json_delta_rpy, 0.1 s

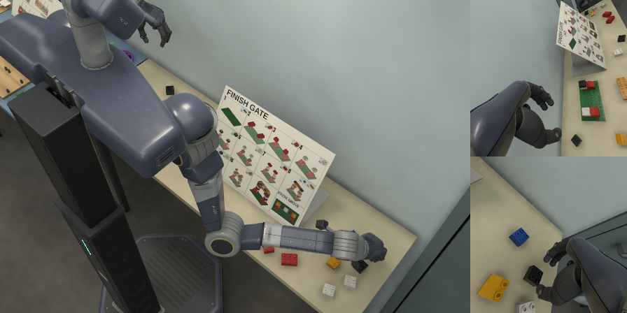R 349 -600 56, -2 -17 -99, 99 -12 0, 42, tips 15 18 124, 24 75 125, 6 76 125, -10 40 66, -21 39 60. L 405 318 312, 0 0 -100, -50 87 0, 42, tips 15 -18 125, 24 -75 125, 6 -75 125, -10 -41 66, -21 -39 59. Base. Camera -324 -727 1328, 44 41 -80, 68 -74 -1

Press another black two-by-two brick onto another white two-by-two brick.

{"right": {"position": {"x": 0.1, "y": 0.5, "z": -5.8}, "grip": 0.45}, "left": {"position": {"x": -0.2, "y": 0.4, "z": 0.2}, "grip": 0.44}}
